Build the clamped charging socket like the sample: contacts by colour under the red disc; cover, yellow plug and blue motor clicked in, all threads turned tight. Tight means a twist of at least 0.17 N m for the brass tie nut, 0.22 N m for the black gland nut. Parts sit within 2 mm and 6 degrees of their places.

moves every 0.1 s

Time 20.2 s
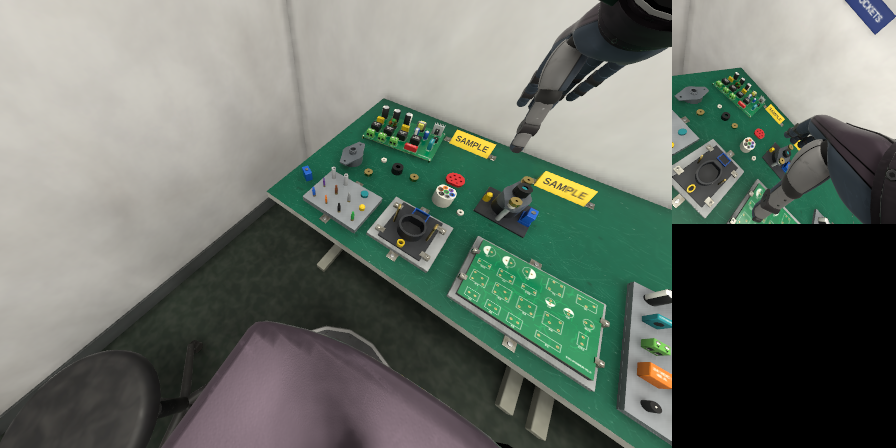C557 R554538310500600500551500586081t513490603i518589604m503590605r489590602l476588586e579487232

R499500500
hold
Ri501500500r500491501l500498501
Rm501500500r500464495l502480506
Ri502500500m502500500r502446473l505455497
Rr502457456l506448473
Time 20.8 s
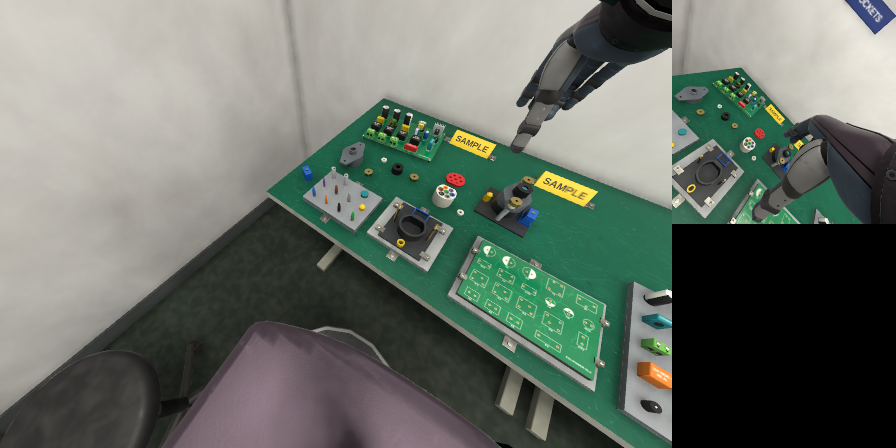C557 R554538310500600500551500586081t513490603i519589604m504590605r489553596l478566591e580487232

Rr502480463l503468461
Rl501489471
Rl500500486
Rt500501500i500499500m500499500r500500495l501500495
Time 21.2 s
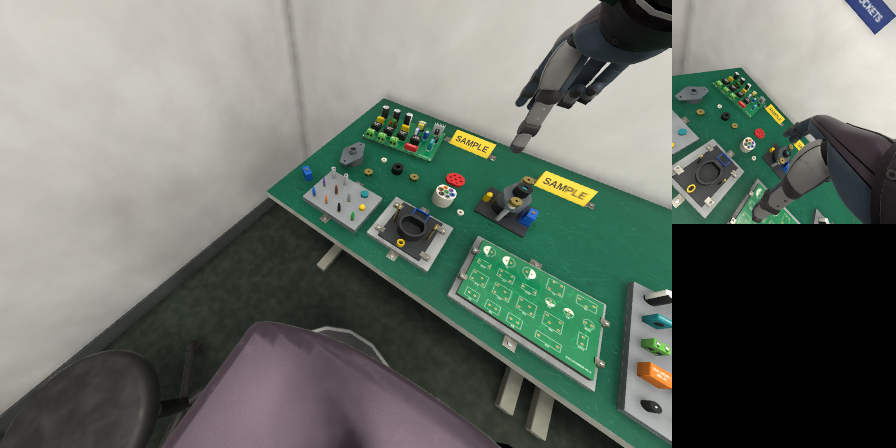C557 R554538310500600500551500586081t513489603i520589604m505590605r491533559l482532554e580487232

R500504504t500505501i500492501m500495500
R502511509
R506521515500501500500t500507501m500495500
R509530521500502500500m500495500
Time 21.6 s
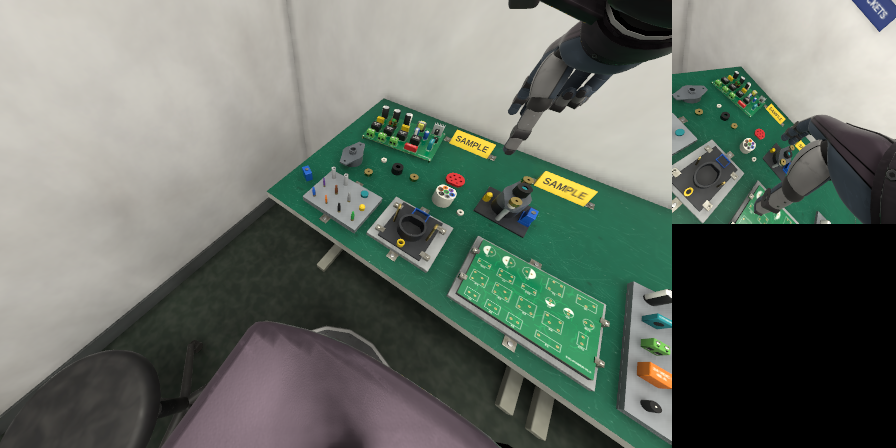C557 R555542313500600500551500586075t513495604i520581605m505585605r491533555l482532551e580489236

R512537526500502500500t500509501i500496500l500500499
R513541529500503500500t501523501i499488501m500489500r500500498l500500498e501515529
R514542529t500499500i500501500m500499500r500501500l500501500e500516530
R513542529500502499500
